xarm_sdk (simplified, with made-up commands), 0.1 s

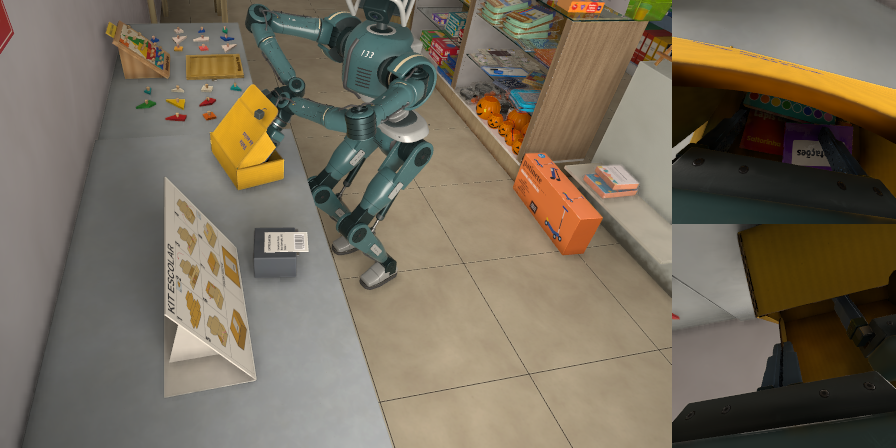R 512 -80 123, 95 -3 -32, 3 100 0, 2. L 552 67 61, 65 0 -76, -1 -100 -1, 100. Base. Camera 1089 1357 972, -43 -62 -65, -85 52 7
right.set_servo_cartesian([512.3, -79.7, 123.2, 179.2, 71.6, 177.5])
right.set_gripper_position(13)
left.set_servo_cartesian([552.3, 66.5, 61.0, -179.2, -40.2, -1.3])
left.set_gripper_position(776)
base.move(0.0, 0.0, 0.0)

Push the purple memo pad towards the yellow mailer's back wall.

right.set_servo_cartesian([511.9, -79.1, 124.1, 179.1, 72.2, 177.5])
right.set_gripper_position(0)
left.set_servo_cartesian([558.4, 66.6, 61.8, -178.2, -41.8, -1.9])
base.move(0.0, 0.2, 0.0)
